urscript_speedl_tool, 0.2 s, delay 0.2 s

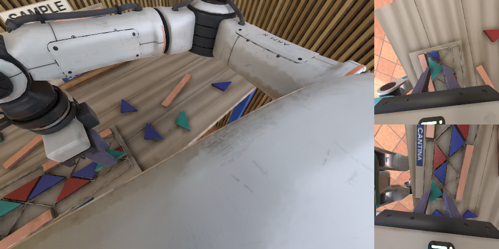R -203 354 128, 1 100 1, -58 0 82, 40. L -441 354 -47, 0 100 1, -54 0 84, 40. Base. Camera 1265, 0 86 52, 100 0 0

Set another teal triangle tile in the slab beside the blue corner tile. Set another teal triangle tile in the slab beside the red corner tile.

speedl(in_tool([0.005, 0.000, 0.008, 0.00, 0.00, 0.00]), a=5) # right
rq_move(252) # right
speedl(in_tool([0.000, -0.004, 0.007, 0.00, 0.00, -0.05]), a=5) # left
rq_move(194) # left
set_base([0.000, 0.000, 0.00])
